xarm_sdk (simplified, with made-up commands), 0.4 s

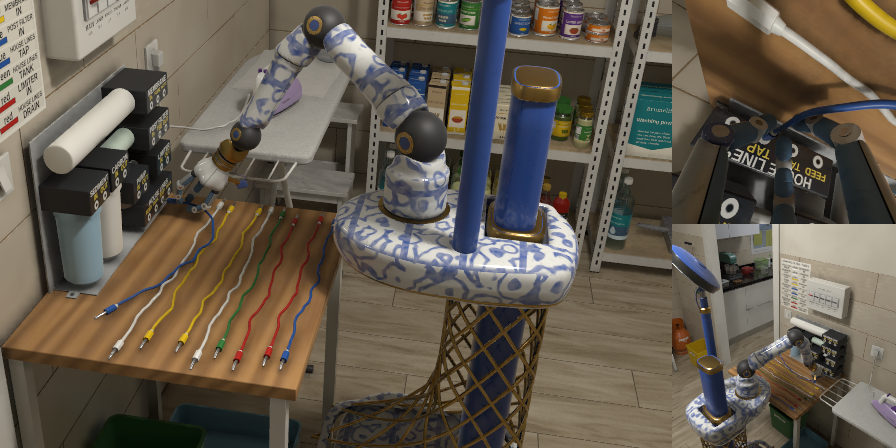R 636 -132 43, 61 0 -79, -1 100 -1, 19, tips 0 -17 147, 15 9 147, -15 9 147. Base. Camera -39 1747 1075, 14 -87 -48, -98 -18 4
arm.set_servo_cartesian([636.0, -132.1, 43.0, -179.2, 37.6, -178.9])
arm.set_gripper_position(112)
arm.move_thumb(0.0, -17.3, 147.0)
arm.move_index(14.9, 8.8, 147.0)
arm.move_middle(-15.3, 8.5, 146.7)
base.move(0.0, 0.0, 0.0)

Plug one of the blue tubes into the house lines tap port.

arm.set_servo_cartesian([636.1, -133.6, 43.7, -179.2, 37.6, -178.9])
arm.set_gripper_position(42)
arm.move_thumb(0.0, -10.6, 146.1)
arm.move_index(11.7, 6.2, 146.1)
arm.move_middle(-9.3, 5.2, 146.6)
base.move(0.1, -0.3, 0.0)
